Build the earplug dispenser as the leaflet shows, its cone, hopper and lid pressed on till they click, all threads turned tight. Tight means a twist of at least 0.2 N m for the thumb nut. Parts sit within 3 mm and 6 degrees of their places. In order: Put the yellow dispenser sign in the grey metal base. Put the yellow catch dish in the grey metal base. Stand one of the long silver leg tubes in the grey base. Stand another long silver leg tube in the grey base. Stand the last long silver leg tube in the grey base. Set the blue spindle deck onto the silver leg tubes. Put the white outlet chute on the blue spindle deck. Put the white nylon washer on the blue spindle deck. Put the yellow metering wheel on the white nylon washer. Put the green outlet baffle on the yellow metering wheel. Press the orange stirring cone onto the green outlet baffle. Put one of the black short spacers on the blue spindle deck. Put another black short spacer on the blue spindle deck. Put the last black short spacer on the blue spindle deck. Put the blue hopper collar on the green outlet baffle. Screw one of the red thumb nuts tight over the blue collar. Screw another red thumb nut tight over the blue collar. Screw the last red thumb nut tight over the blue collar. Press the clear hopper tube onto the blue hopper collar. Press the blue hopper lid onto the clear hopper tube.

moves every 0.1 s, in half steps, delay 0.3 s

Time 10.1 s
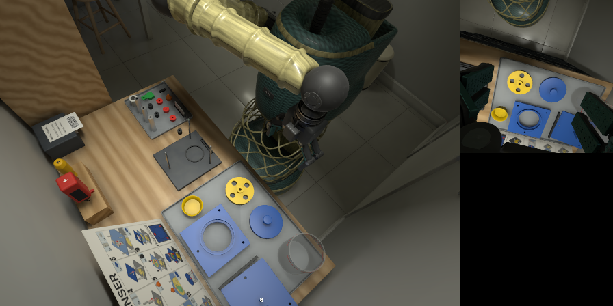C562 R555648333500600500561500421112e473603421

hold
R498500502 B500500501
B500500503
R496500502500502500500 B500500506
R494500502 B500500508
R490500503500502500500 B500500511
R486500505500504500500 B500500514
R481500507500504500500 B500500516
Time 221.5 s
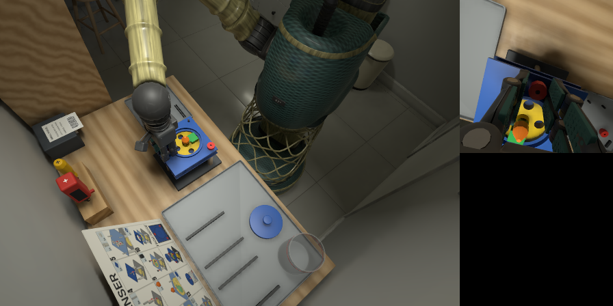C562 R468678344500600500419500559031e449591459

R500500500498392500500
R500500500498392500500
R502500500500394500500
R502500498500396500500
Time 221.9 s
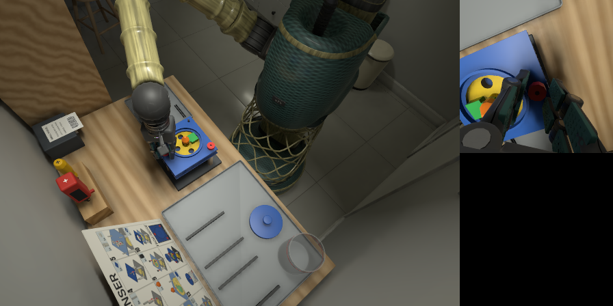C562 R467678344500600500402500480031e440602460

R500500498500396500500
R500500500500396500500
R500500500500396500500
R502500500500396500500
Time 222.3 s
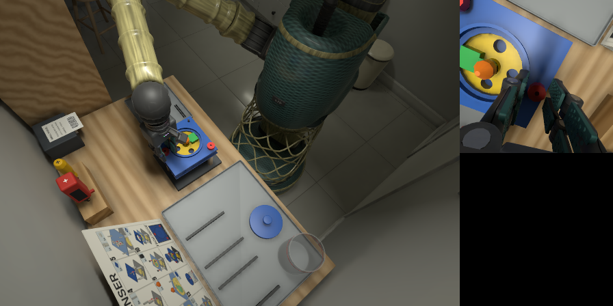C562 R468678344500600499447499415031e435610460

R502500500500396500500
R502500500500396500500
R500500500500396500500
R500500500500406500483
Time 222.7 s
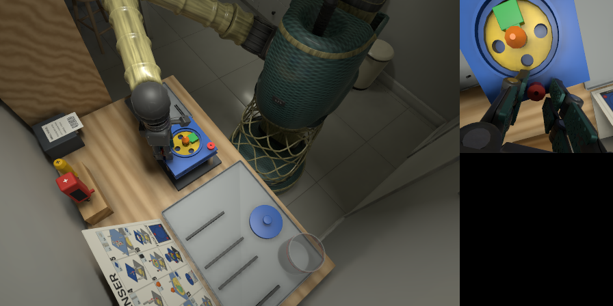C562 R468678344500600499523499403031e431617459

R500500500500476500500
R502500498500556500500
R502498500502596500500
R502498500502606500500
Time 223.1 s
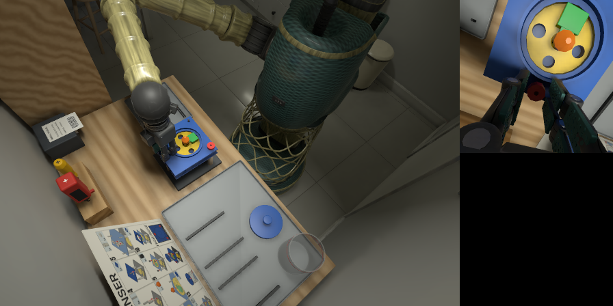C562 R467678344501600500579499439025e429622459

R502498500500606502492
R502498500500604500500
R502498500500604500500
R502498500500604500500
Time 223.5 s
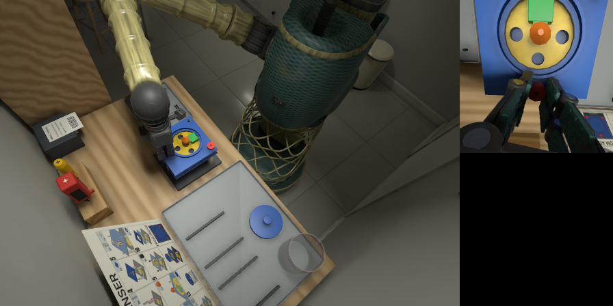C562 R467678344500600500521500402021e432615459

R502498500502604500500
R502498500502604500500
R502498500500606500500
R502498500500608500500
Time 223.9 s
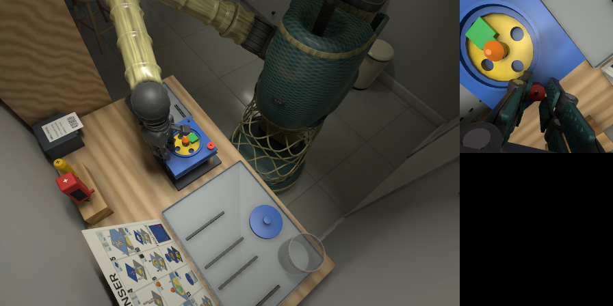C562 R467678344500600499446500416021e437607460

R502498500502608500500
R504498500502610500500
R504498500500610500500
R504498500500608500500
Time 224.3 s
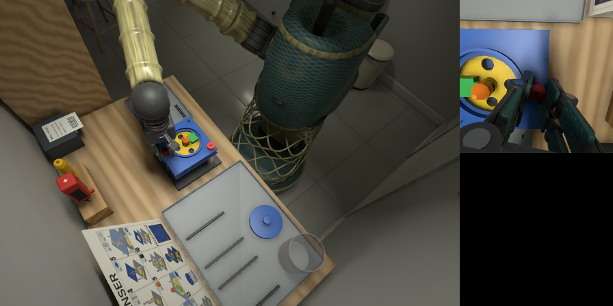C562 R467678344500600500402500482021e443598460

R504498500502608500500
R504498500502610500500
R504498500502610500500
R504498500502608500500
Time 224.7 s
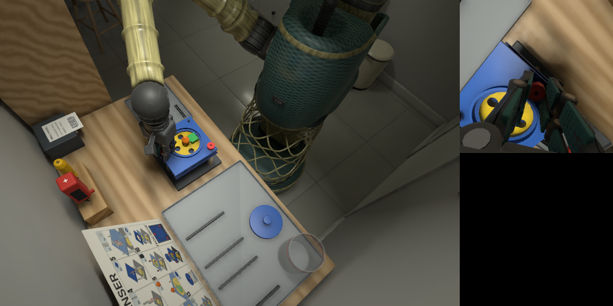C562 R467678344500600499420501561021e451588459

R504498500502608500500
R504498500502610500500
R504498500502610500500
R504498498504610500500
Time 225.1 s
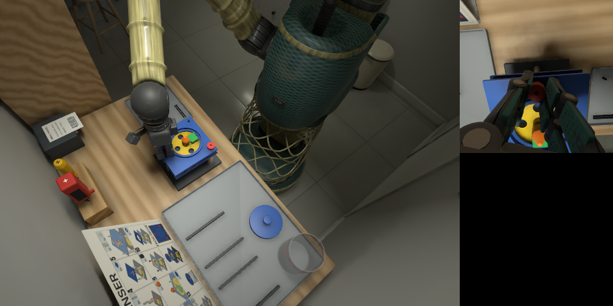C562 R467678344501600499491501600021e463577457

R504498498504608500500
R504498500502608500500
R504498500502588500500
R504498500502546500500
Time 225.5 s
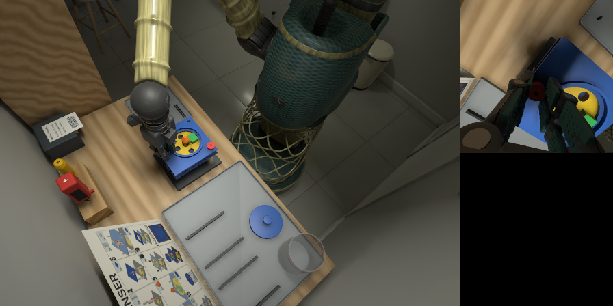C562 R467678344501600499568500573021e480567451

hold
hold
R504498500500452500510
R504498500500406500500
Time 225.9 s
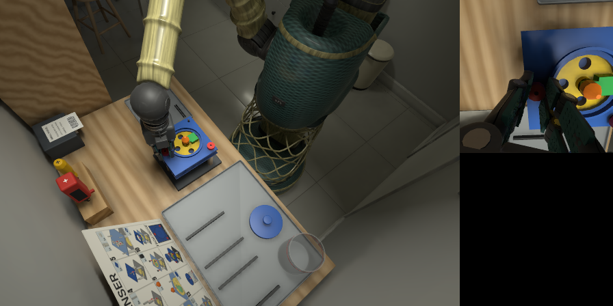C562 R467678344500600500595500530021e489563448

R504498500500390500500
R500500500500388500500
R500500498500390500500e424548525
R500500500498392500500
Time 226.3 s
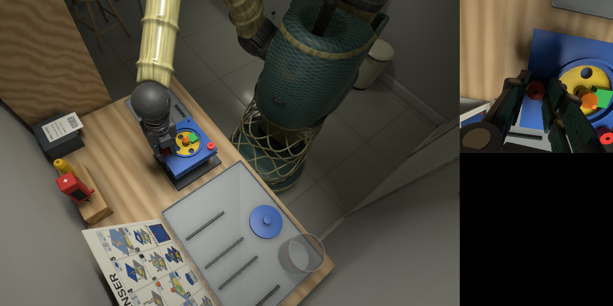C562 R468678344500600500573500568031e477569453

R502500500498392498500
R500500500500390498500
R498502498500390500500
R500500498500392500500
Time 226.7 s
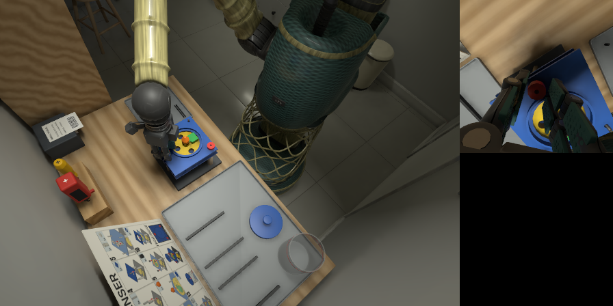C562 R468678344500600499498501600031e460580458

R502500500500392500500
R502500500500392500500
R502500500500390500500
R500500500500390500500
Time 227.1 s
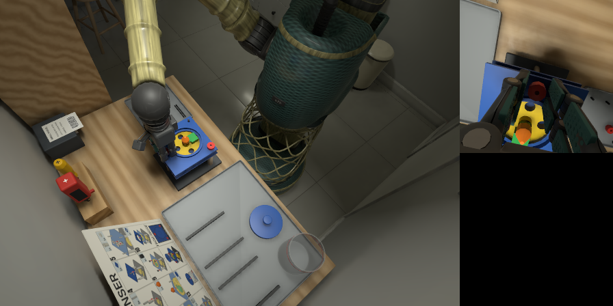C562 R468678344500600500425500566031e449591459

R500500500500392498500
R500500500500392498500
R500500500500394500500
R502500500500394500500
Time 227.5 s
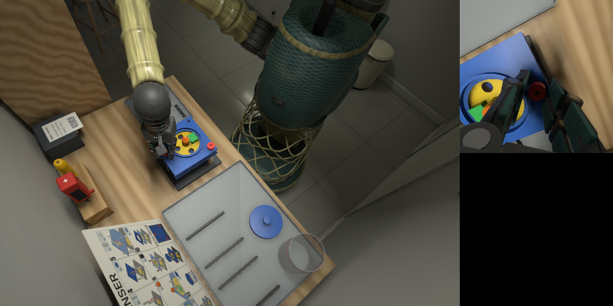C562 R467678344500600500401500488031e440602460

R502500500500396500500
R500500500500396500500
R500500500500396500500
R502500498500396500500
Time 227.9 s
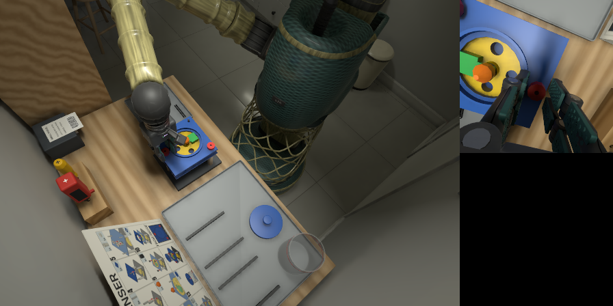C562 R468678344500600500440500420031e435610460

R502500498500396500500
R500502500500396500500
R500500500500396500500
R502500500500396500500
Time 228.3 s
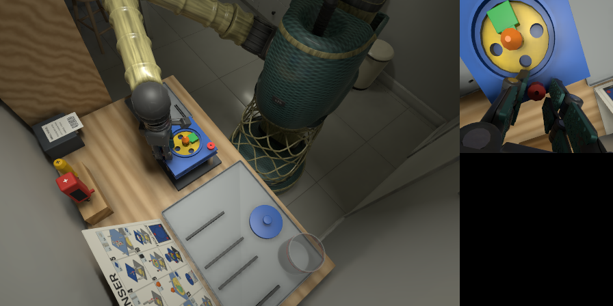C562 R468678344500600500516500401031e431617459

R502500500500396500500
R500500500500396500500
R500500500500436500484
R502500500500520500500
